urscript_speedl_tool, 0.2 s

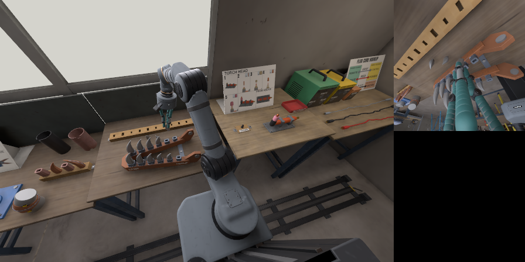R -183 582 547, -16 98 -14, 93 19 31, 15. Base. Camera 729, 0 76 65, 100 0 0

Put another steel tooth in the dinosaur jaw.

speedl(in_tool([-0.108, -0.039, 0.013, 0.28, -0.15, -1.32]), a=5)
rq_move(255)
set_base([0.000, 0.000, 0.00])
